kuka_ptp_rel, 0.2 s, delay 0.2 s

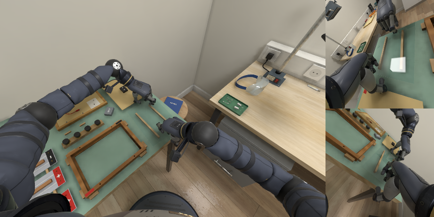R joints 28 28 -57 128 27 -73 21, 390 16 8, 8 10 -99, 63 77 12, 25, tips 16 19 106, 17 75 108, 6 44 75, -10 40 66, -21 39 59. L joints 60 36 -63 72 107 -75 -75, 557 140 10, -2 -12 -99, 16 98 -12, 26, tips 17 -19 106, 16 -75 107, 6 -43 74, -10 -40 66, -21 -39 60. Torso joints 654. Base. Camera 125 8 539, 62 6 -79, 10 -99 0

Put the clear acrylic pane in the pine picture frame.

R: PTP_REL {A1 0.07, A2 -0.05, A3 0.01, A4 -0.09, A5 0.03, A6 0.00, A7 -0.03}
R: GRIP(25.8)
L: PTP_REL {A1 -0.30, A2 0.34, A3 -0.03, A4 1.45, A5 -0.26, A6 0.51, A7 0.96}
L: GRIP(26.2)
L: SET_thumb({thumb_x -0.9, thumb_y 0.1, thumb_z -0.7})
